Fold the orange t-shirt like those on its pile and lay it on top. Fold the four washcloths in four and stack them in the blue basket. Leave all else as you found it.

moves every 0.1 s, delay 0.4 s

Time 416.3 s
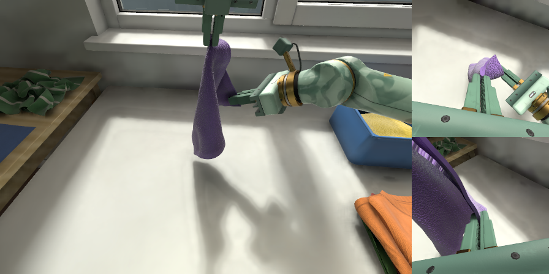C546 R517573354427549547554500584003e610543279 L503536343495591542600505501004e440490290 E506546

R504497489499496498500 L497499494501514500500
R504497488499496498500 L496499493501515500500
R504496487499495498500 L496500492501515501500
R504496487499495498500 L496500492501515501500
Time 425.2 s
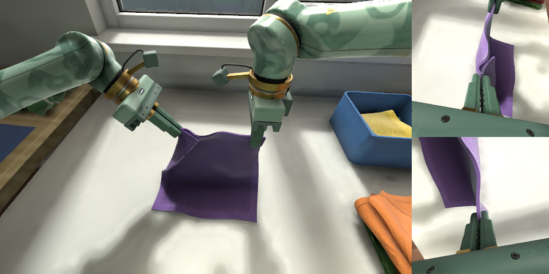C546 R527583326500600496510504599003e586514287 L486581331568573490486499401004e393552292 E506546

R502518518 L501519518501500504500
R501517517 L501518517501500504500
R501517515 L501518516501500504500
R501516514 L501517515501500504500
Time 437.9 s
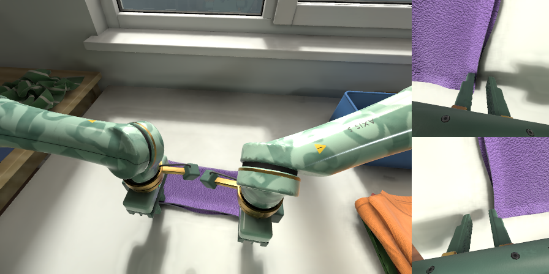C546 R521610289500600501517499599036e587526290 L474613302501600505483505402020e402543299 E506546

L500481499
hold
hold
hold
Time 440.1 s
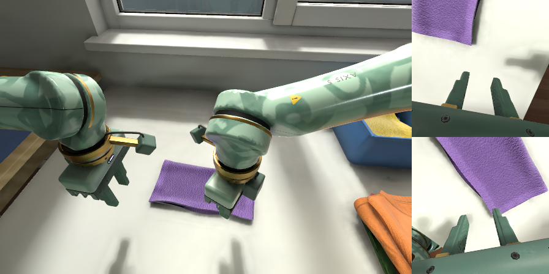C546 R512597297503600501557498582039e579520292 L456593300500600501483501401036e385531286 E506546

R482500512501518500500 L482488500
R480501514501519499500 L481487499
R479502514501518499500 L480487499500500500500
R477502515502518499500 L480487499
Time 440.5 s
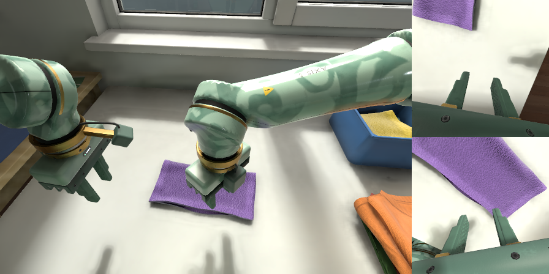C546 R506596301504600501574496568039e573521293 L449589300500600500483500401036e379530279 E506546

R476502515502519499500 L481487500
R476503514501519499500 L482487500
R477503514501518499500 L482487499
R478504513501518499500 L483487499
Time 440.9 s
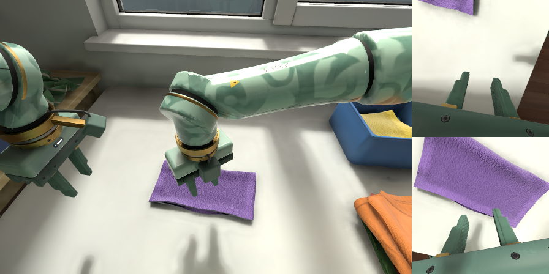C546 R498597307505600500589495546039e564523295 L441583300500600500483500401036e374530271 E506546

R479504512502519499500 L484488499
R481504510502519499500 L485488499
R483505508502517500500 L486489500
R486506506501514500500 L488490500500500500500
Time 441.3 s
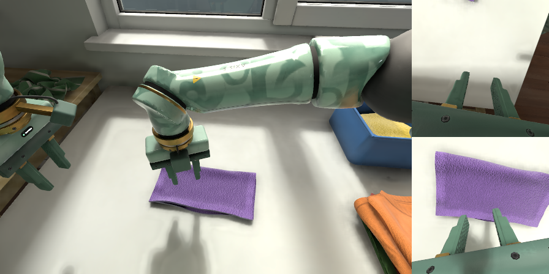C546 R488598313507600499598493519039e552527295 L433578300500600500483500401036e370530264 E506546

R489506505501510500500 L490490499
R490508504501506500500 L490490498
R490510503 L491491498
R492512503 L492493498
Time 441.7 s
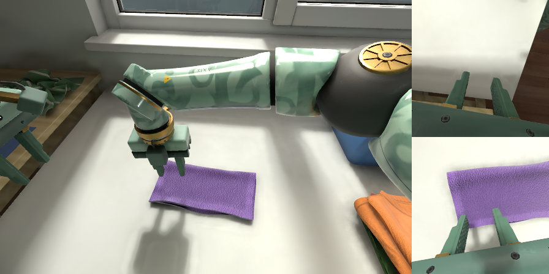C546 R480600318508600499599491492039e541530294 L426573300500600500483500401036e367531259 E506546

R493513502 L493493498
R495512501 L495494499
R497511501 L497495499
R499510500 L499496499
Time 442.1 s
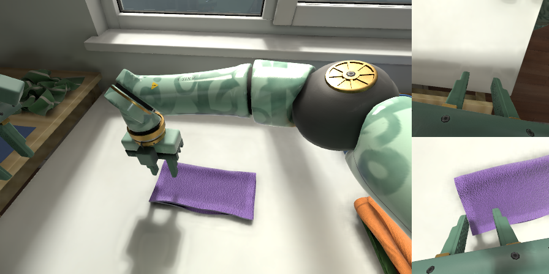C546 R475604320509600498598491482039e535534292 L422569300500600500483500401036e366532256 E506546

R500508499 L500496499
R500507499
R500507500 L500497500
R500506500
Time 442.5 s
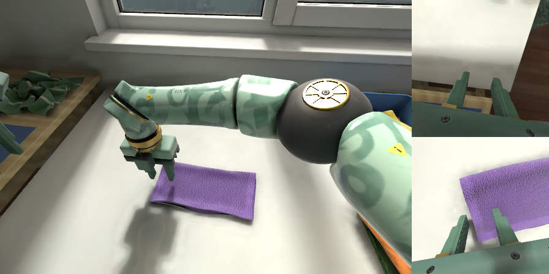C546 R473610321509600499598491482039e532538291 L419567299500600500483500401036e366532254 E506546

R500505500 L500498500
R500503499
hold
hold
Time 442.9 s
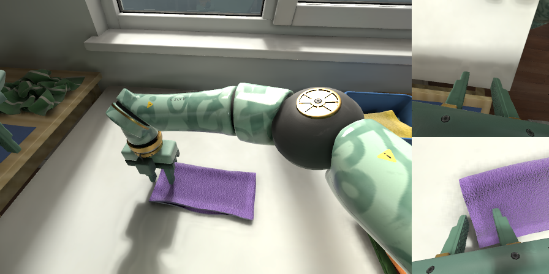C546 R473614321509600499598491482039e531541291 L419565299500600500483500401036e366531254 E506546

hold
R501501500500500500494
R502501499
R503500499500500500492
R503500499
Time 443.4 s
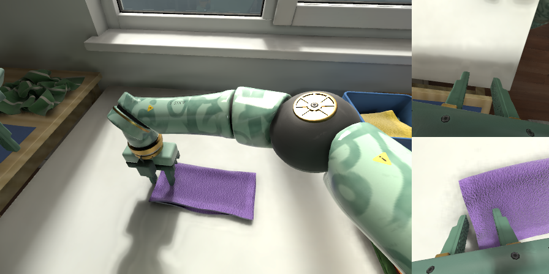C546 R473615321509600499598491482039e531541291 L419565299500600500483500401036e366531255 E506546

R503501499500500501494
R504501499
R504501499500500500492
R504500499
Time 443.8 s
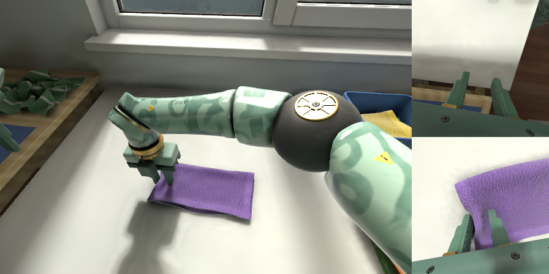C546 R474615321509600499598491482026e531541291 L419565299500600500483500401036e366531255 E506546

R504501499500500500494
R504501499499500500494
R504501499
R504501499
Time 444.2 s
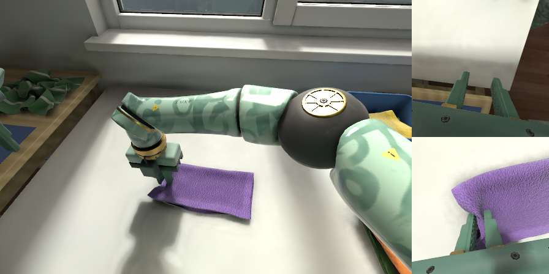C546 R475615320509600499598491482013e534541292 L419565299500600500483500401036e366531255 E506546

R504501499
hold
hold
hold
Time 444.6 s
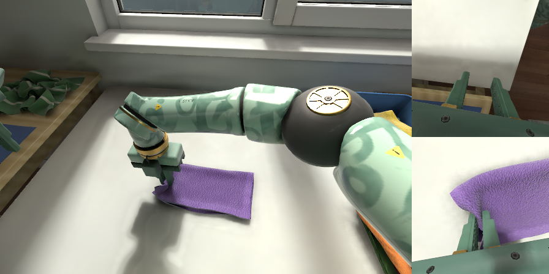C546 R476614320508600498598491482009e535540292 L419565299500600500483500401036e366531255 E506546

R504493499501500503500
R507484499501500506500
R510478499502500509500 L501499499
R512477497502500510500
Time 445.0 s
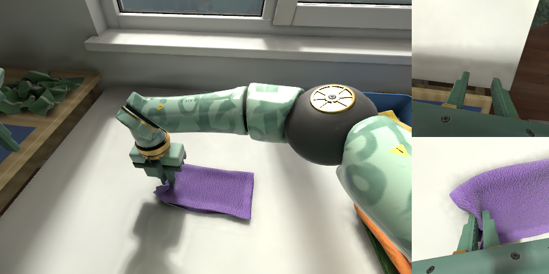C546 R477614320508600498598491482009e536540293 L419565299500600500483500401036e366531255 E506546

R515476497502500511500
R518477496501500512500
R522479496501500513500
R525481495502500513500
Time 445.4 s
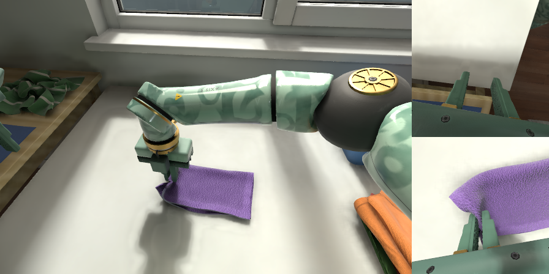C546 R480608320499600501598502482008e544537295 L419565299500600500483500401036e366531254 E506546

R526485495502500514500
R527489495502500514500
R527492495502500514500
R527495495502500515500
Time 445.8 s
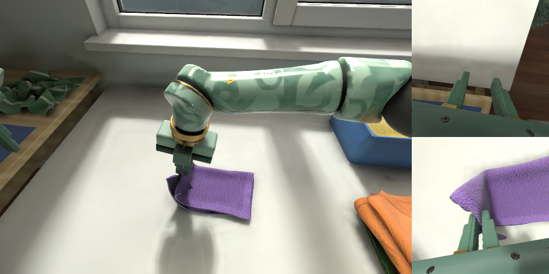C546 R488598318481598504597520483007e564534296 L419565299500600500483500401036e366531254 E506546

R527500494502500515500
R526503495502500515500
R524506495502500514500
R524510496502500514500
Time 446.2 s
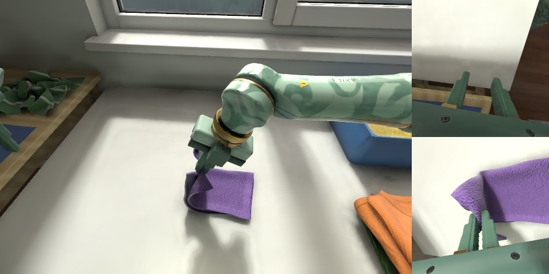C546 R500594316461592508590540484007e587537292 L419565299500600500483500401036e366531254 E506546

R522512496502500513500
R519514496502500513500
R516517497502500512500
R515520497502500510500
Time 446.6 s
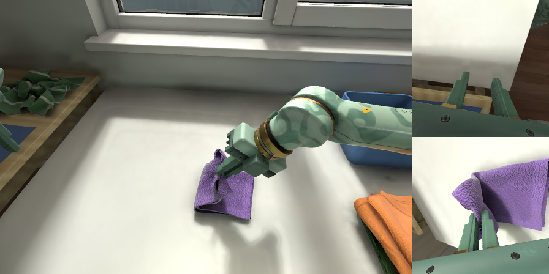C546 R511596314442581511579559486007e607547281 L419565299500600500483500401036e366531254 E506546

R513520497502500509500
R510517498501500508500
R506510499
hold
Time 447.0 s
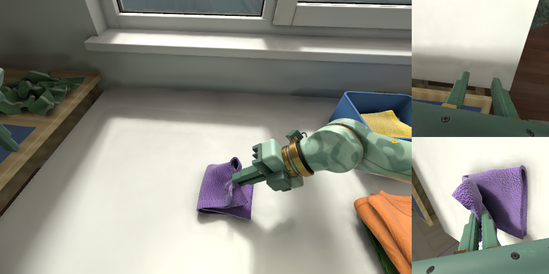C546 R519603313428569513568573488007e618557268 L419565299500600500483500401036e366531254 E506546

R500500499
hold
R500500500
hold
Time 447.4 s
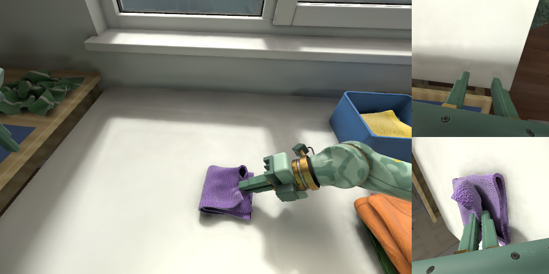C546 R522608312423562514561579489007e621563261 L419565299500600500483500401036e366531254 E506546

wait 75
R500498499500500501517
R500498499500500500500
R501499499500500496500
R502501499499500492500
R503502499498500489500
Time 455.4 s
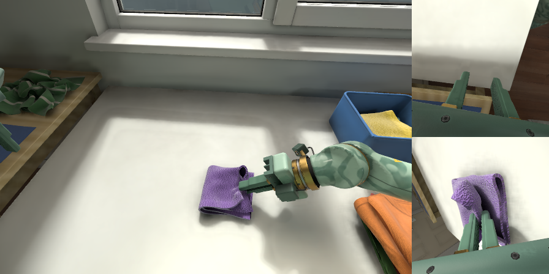C546 R522609312423562514561578489006e621563261 L419565299500600500483500401036e366531254 E506546

R505503498498500487500
R506503498498499486500
R506503499497500484500
R507503499496500483500e488480520
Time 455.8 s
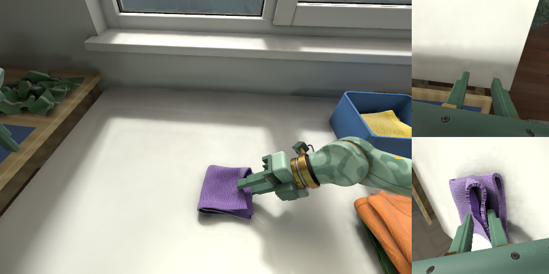C546 R523609312429569513568572488023e620560264 L419565299500600500483500401036e366531255 E506546

R508503498497500482500
R509503498497500481500
R509502498497500481500
R509501498497500482500
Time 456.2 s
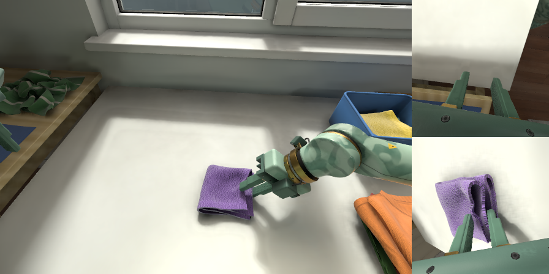C546 R525610312444582510581557485023e618556268 L419565299500600500483500401036e366531255 E506546

R510501498497499482500
R513500497497500482500
R516500497497500483503
R515499497497500486500
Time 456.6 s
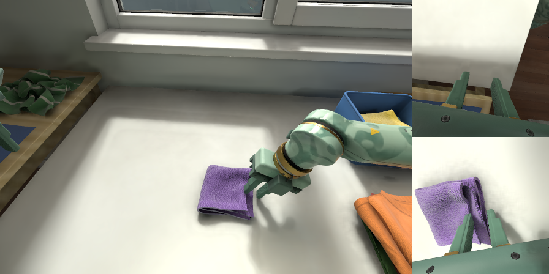C546 R529611311468594506593533483023e612547276 L419565299500600500483500401036e366531254 E506546

R513496497498500489504
R509486498499500493500
R505478499
R502483499
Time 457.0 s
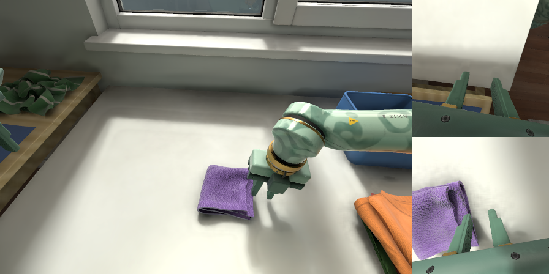C546 R535612310492600501598508482027e605540283 L419565299500600500483500401036e366531255 E506546

R500493499
hold
hold
R494497500
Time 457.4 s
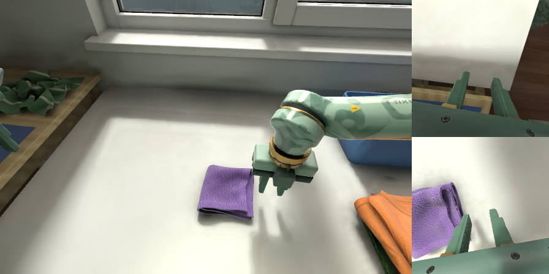C546 R538605309500600500598500482031e603534284 L419565299500600500483500401036e366531254 E506546

R487495501500500499504
R482494502500500497500
R479494502500500497504
R476494502499501497500
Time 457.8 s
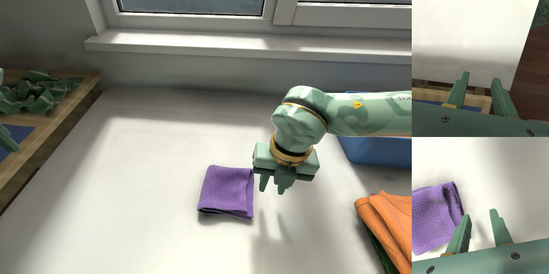C546 R538605309500600500598500482031e603533283 L419565299500600500483500401036e366531254 E506546

R475495502499501497503
R473496502500501497500
R472498503500501497500
R470500504499500496500
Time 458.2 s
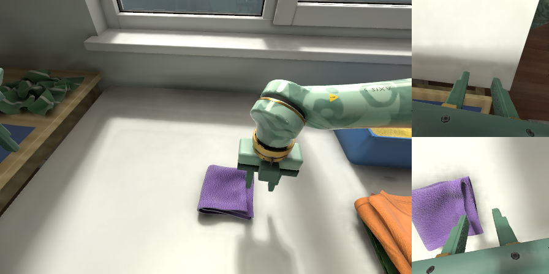C546 R530602310504600500598496482039e596531287 L419565299500600500483500401036e366531254 E506546

R468502504499500496503
R468504504500500496500
R470506504500500496500
R476509503500500496500
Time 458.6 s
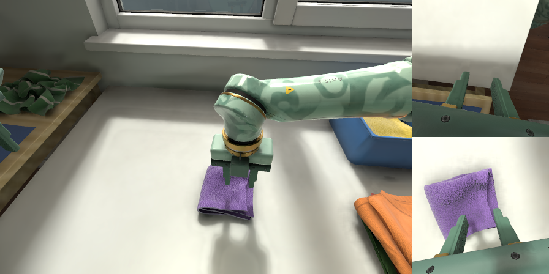C546 R518601312509600498598491480042e583530293 L419565299500600500483500401036e366531255 E506546

R484512502500500497500
R492516502
R496520501
R498520500
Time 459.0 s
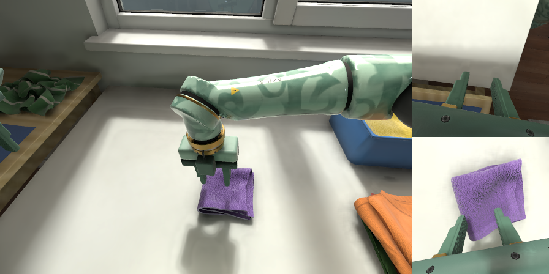C546 R505603314515599497597484481045e565531296 L419565299500600500483500401036e366531254 E506546

R499516499
R500509499
hold
hold
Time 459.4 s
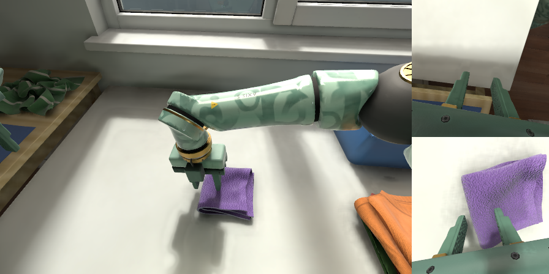C546 R501611314517598496596482481045e558536296 L419565299500600500483500401036e366531254 E506546

hold
hold
R501501499500500501494
R502501499
R503501499500500501489
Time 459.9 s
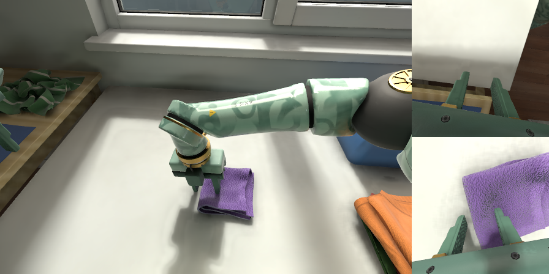C546 R501614314518598497596482481045e557538297 L419565299500600500483500401036e366531255 E506546

R503501499
R503501499500500500493
R504501499
R503502499500500501492
R504501499
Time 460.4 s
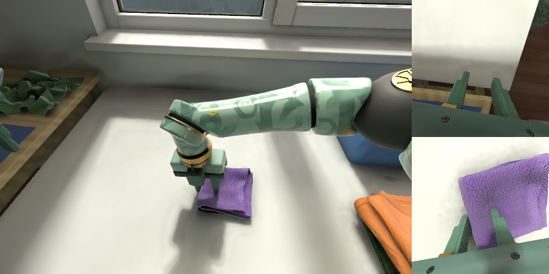C546 R502614314517598497597482481033e558538297 L419565299500600500483500401036e366531255 E506546

R504501499499500500493
R504502499
R504502499500500500493
R504501499500500500493
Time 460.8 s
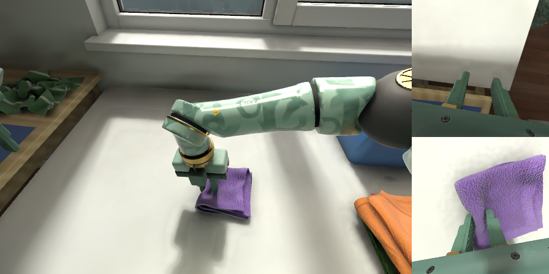C546 R503613314517598497596482481020e559538297 L419565299500600500483500401036e366531255 E506546

R504501499500500500494
R505501499500500500494
R505501499500500500494
hold
